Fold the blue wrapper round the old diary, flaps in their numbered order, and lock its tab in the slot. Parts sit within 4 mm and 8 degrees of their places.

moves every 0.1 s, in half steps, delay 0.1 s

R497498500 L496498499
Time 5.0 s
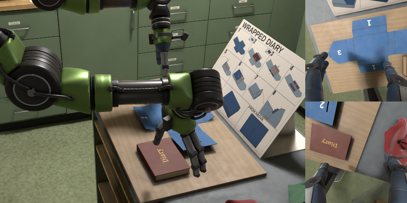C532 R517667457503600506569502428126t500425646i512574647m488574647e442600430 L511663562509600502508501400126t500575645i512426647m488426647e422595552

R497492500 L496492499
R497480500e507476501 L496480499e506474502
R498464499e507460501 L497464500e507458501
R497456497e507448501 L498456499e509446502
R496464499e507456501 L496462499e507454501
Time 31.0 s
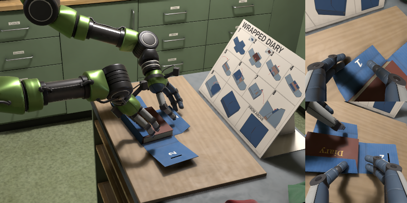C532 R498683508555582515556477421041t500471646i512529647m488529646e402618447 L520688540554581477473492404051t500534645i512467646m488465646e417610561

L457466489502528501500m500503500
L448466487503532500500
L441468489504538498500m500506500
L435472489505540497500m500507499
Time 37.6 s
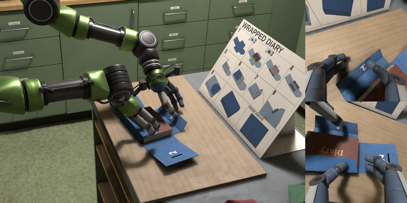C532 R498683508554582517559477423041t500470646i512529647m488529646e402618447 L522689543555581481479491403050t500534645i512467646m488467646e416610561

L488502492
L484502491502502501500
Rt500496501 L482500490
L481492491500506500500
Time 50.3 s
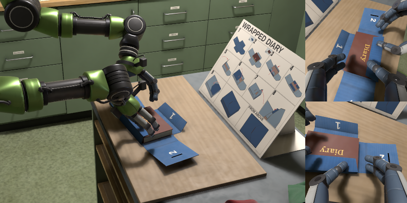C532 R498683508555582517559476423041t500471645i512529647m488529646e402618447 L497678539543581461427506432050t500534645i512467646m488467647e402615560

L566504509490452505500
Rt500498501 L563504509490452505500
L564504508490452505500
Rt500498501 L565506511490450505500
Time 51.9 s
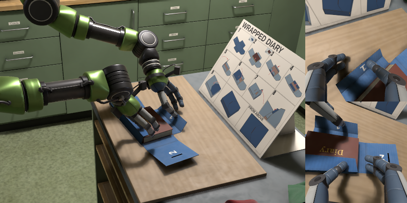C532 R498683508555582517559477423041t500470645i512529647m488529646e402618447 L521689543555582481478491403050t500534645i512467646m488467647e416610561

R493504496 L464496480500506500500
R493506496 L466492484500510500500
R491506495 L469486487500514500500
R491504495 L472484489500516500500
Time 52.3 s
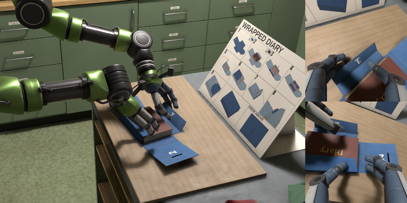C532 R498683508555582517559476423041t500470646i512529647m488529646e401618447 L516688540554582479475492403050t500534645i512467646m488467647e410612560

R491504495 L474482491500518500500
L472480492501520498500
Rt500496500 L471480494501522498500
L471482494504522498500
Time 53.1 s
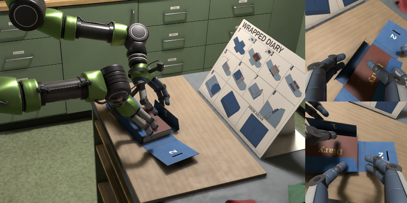C532 R497683507555582517559476423042t500469645i512529647m488529646e400618446 L507683537549582469454495412051t500534645i512467646m488465647e405614560

hold
Rt500498501 Lm500504499
Lm500504500
L497500500500500500500
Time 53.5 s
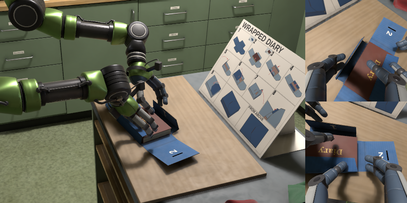C532 R497683507555582517559476423042t500469645i512529647m488529646e400618446 L505682537547582467449495414050t500534645i512467646m488466646e405614560

hold
hold
hold
hold
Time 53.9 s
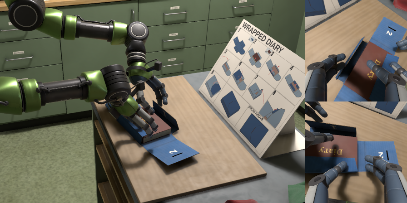C532 R497683507555582517559476423042t500470645i512529647m488529646e400618446 L505682537547582467449495414050t500534645i512467646m488467647e405614560

R497506497 L494496498
R497508497 L490494497
L483492496500502500500
L478492495500504500500m500503499
L476492495501508498500
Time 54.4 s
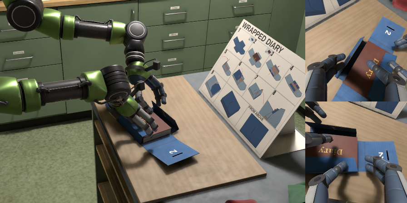C532 R497683507555582517559477423042t500470645i512529647m488529646e400618446 L503681537547582467449495414050t500534645i512467646m488467647e404614560

L473496495501510498500
L471498496503512497500
L471500496503514497500
L477500499503512497500
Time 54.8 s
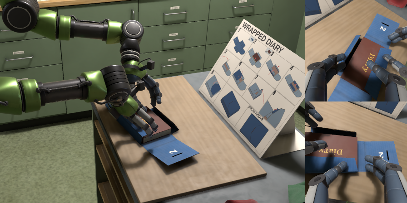C532 R497683507555582517559477423042t500470645i512529647m488529646e400618446 L499681536546582465444496417049t500534645i512467646m488469646e400615559

L483500498504510498500m500499500
L490500499503506500500m500498500
L496500499
hold
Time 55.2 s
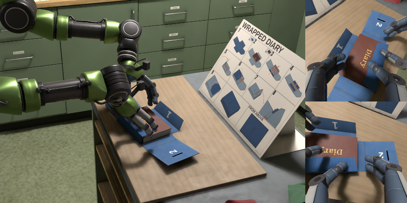C532 R497683507555582517559477423042t500470645i512529647m488529646e400618447 L496681536545582464439499421049t500534645i512467646m488468646e399616559

hold
R497510497 L520494504496494502500
L542488510493486505500
L562486514490480505500
L571490516490478505500
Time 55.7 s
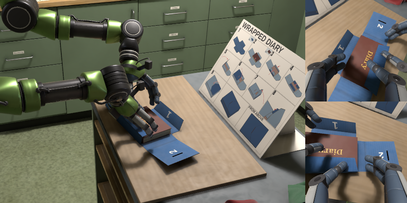C532 R497683507555582517559477423041t500470645i512529647m488529646e401618447 L499680537545582464442497419049t500534645i512467646m488468646e401615560

L573498516489478506500
L569508515489480506500
L553524509487490510500
L534536503484500510500
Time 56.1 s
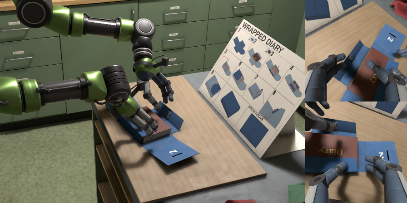C532 R497683507555582517559477423041t500470645i512529647m488529646e401618447 L511680539546581465452489413049t500534645i512467646m488468646e412611562

L510538498481510510500
L492532493483514507500
L481522489488514505500
Rt500496501 L476514488493514505500
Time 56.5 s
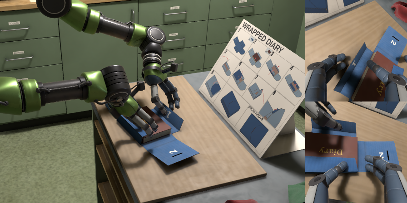C532 R497683507555582517559477423041t500470645i512529647m488529646e400618446 L515686539541580455451478416049t500534645i512467646m488468646e426604565

L476506488
L481500489
L484496488501502498500
L487492491505500497500
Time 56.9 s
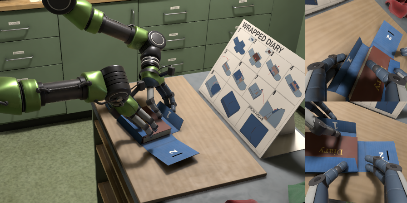C532 R497683507555582517559477423041t500470645i512529647m488529646e400618446 L511688537536579451447474420049t500534645i512467646m488467646e428603566

Rt500496502 L487490491507500495500m500500501
L488486490510500495500
L488484490510500495500
L488484490508500494500m500503500
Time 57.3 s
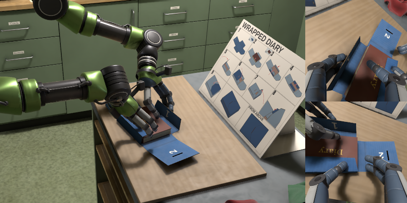C532 R497683507555582517559477423041t500470646i512529647m488529646e400618446 L510686536538580453446478419051t500534645i512467646m488465647e422607564

L487486491508500494500
Rt500495501 L487488491508500494500m500505499
L490490494
Lm500506499
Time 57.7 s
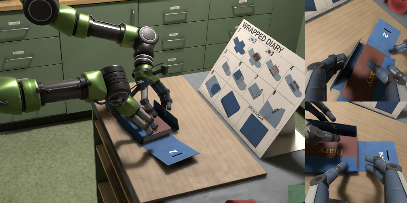C532 R497683507555582517559477423041t500470646i512529647m488529646e400618446 L508684534541581458445484418051t500534645i512467646m488464647e415610562

Rt500495500
hold
Lm500505499
R497510497
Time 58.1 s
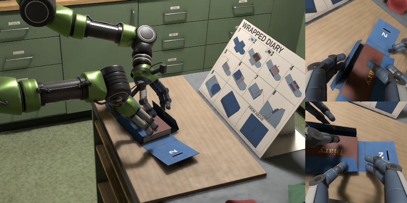C532 R497683507555582517559477423042t500470645i512529647m488529646e400618447 L507683534541581459445486418050t500534645i512467646m488466647e413611561

L500490497500496500500
L504472493501492498500
L504464483503486500500
L502466470503480500500
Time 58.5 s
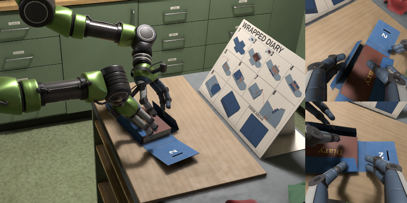C532 R497683507555582517559477423042t500470645i512529647m488529646e401618447 L508682534542581459446486417049t500534645i512467646m488468646e412611561

L500486463501478498500
L499510465500480500500m500500501
Rt500495502 L501530474498486499500m500497500
R495510496 L502542483497490500500m500497500
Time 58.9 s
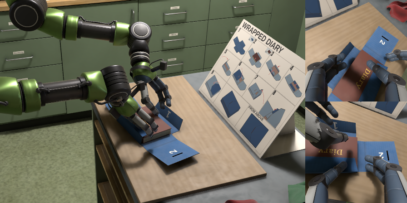C532 R497683507555582517559477423042t500470645i512529647m488529646e401618447 L508679529547582466456487411048t500534645i512467646m488470646e406614558

R494510495 L501540490497494500500m500498500
L498530493
R491510495 L494516495
Rt500496501 L491508495
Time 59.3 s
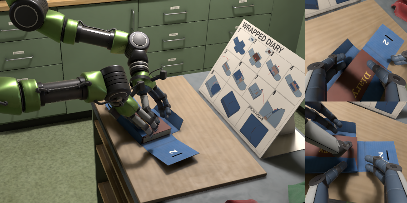C532 R497683507555582517559477422042t500470646i512529647m488529646e400618446 L508685526548581467460486409049t500534645i512467646m488467646e407613558

R490510494 L491502495
hold
L494498498
hold
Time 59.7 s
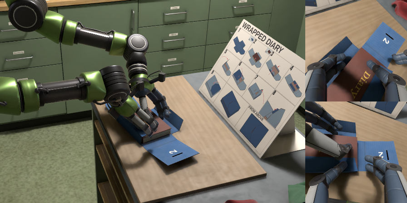C532 R496683507555582517559477422042t500470646i512529647m488529646e400618446 L507687526548581467461486409050t500534645i512467646m488467647e406614557

hold
hold
R491510495t500496500 L497500497
L495500496
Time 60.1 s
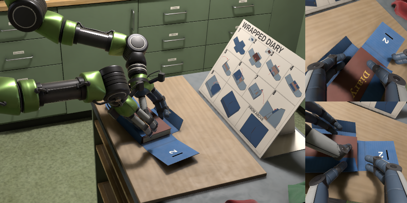C532 R496683507555582517559477422042t500470646i512529647m488529646e400618446 L507686526548581467460486409050t500534645i512467646m488466647e406614557

R490510494 L493500496
L493498496
Rt500496501 L493498496m500502500
hold
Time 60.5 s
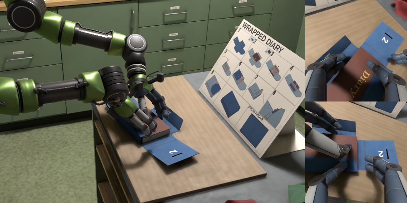C532 R496683507555582517559477422042t500470645i512529647m488529646e399618446 L506686525548581467460486409050t500534645i512467646m488466647e405614557

hold
hold
L505494507m500503499
L510488516m500504499
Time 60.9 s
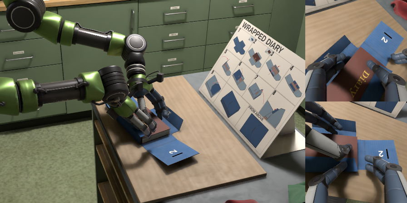C532 R496683507555582517559477422042t500470645i512529647m488529646e399618446 L506686525548581467460486409051t500534645i512467646m488465647e405614557

L515472526501500498500
Rt500496502 L518458534504502498500m500501500
L529462546504504498500m500499500
L538478557500506500500
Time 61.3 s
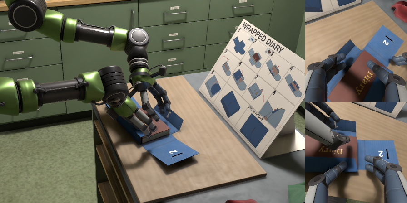C532 R495683507555582517559477422042t500470645i512529647m488529646e399618446 L508682529548581467460487409049t500534645i512467646m488469646e406614558

R495510496 L540504561496508502500
L532522554490510505500
L513534537485514508500
L494536519484516510500
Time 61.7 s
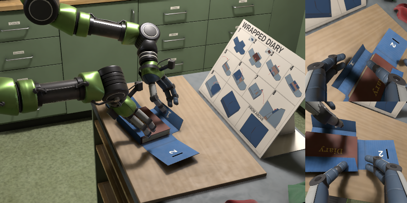C532 R495683507555582517559477422042t500470646i512529647m488529646e399618446 L515683539545581462455484412049t500534645i512467646m488468646e416610562

L480530501485516508500
L474520491490516505500
Rt500495500 L474508488
L475500486
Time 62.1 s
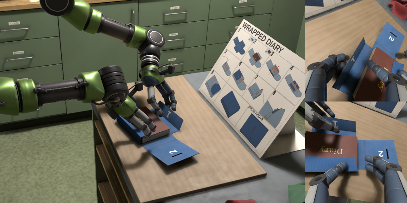C532 R495683507555582517559477422041t500470646i512529647m488529646e399618446 L512688539538579452448475418049t500534645i512467646m488468646e427604566

L478494486507502498500
L481486486510502495500
L482480487512502492500
L481478489512500492500m500501500
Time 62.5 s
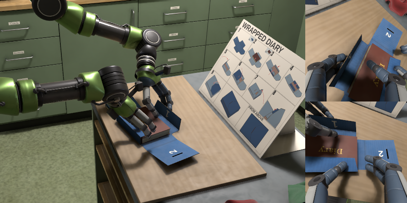C532 R495683506555582517559477422042t500470645i512529647m488529646e399618446 L509687537538580454446478418050t500534645i512467646m488466646e421607564

L477480490512500492500
L475480492511500494500
Rt500496502 L477484493508500494500m500503500
L483488496507500495500m500504500
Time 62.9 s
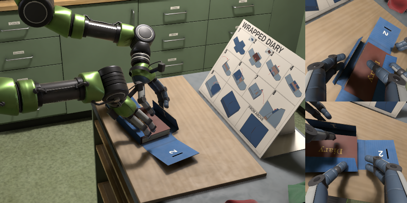C532 R495683506555582517559477422042t500470645i512529647m488529646e399618446 L505683536542581459445486417051t500534645i512467646m488465647e412612562

L489494498
Lm500505500
hold
hold
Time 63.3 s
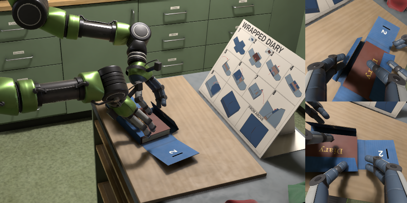C532 R495683506555582517559477422042t500470646i512529647m488529646e399618446 L504682536543581461445489417050t500534645i512467646m488466647e408613561

Lm500504499
hold
Rt500495501 L500500497m500504499
R495512496 L513504500495498503500
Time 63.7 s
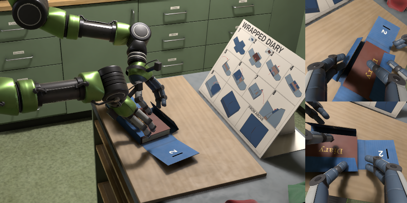C532 R495683506555582517559477423042t500470646i512529647m488529646e399618446 L504682536543581461445489417050t500534645i512467646m488467647e408613561

L527512502492498506500
Rt500495500 L538518501487498510500
L538522499484500510500m500502500
L529522494484500510500m500501500
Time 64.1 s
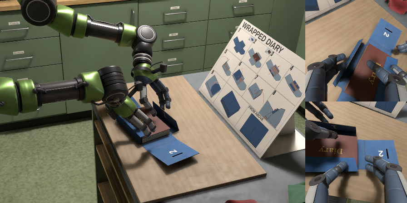C532 R495683506555582517559477422042t500470645i512529647m488529646e399618446 L508685536540581457446483417049t500534645i512467646m488469646e414611562

R495512496 L515520492487500510500
L501512490
Rt500495502 L492506491m500499500
L488500490501500498500
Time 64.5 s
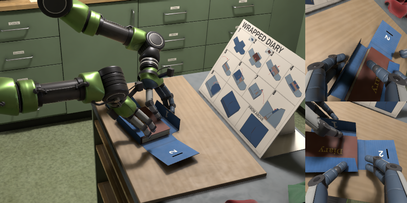C532 R495683507555582517559477422042t500470645i512529647m488529646e399618446 L511688535536579451447474419049t500534645i512467646m488468646e426604564

L487496491
L487492491505500497500
L488490492505500497500m500504500
L487490491505500497500
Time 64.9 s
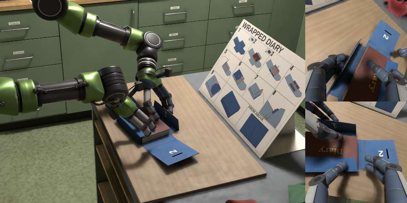C532 R495683506555582517559477422042t500470645i512529647m488529646e399618446 L509687533538580453447477419051t500534645i512467646m488464647e423606563

L487488491505500497500m500506499
L485488490505500497500m500507499
L485488490505500497500m500508499
L487492491
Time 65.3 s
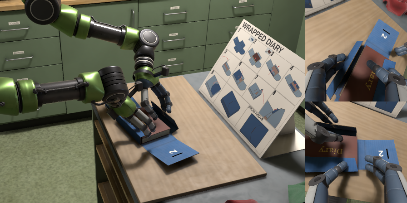C532 R495683506555582517559477422041t500470645i512529647m488529646e399618446 L508685532539580455446481418052t500534645i512467646m488463647e417609562

L488496492504500498500m500509499
hold
Lm500510498
Lm500511498
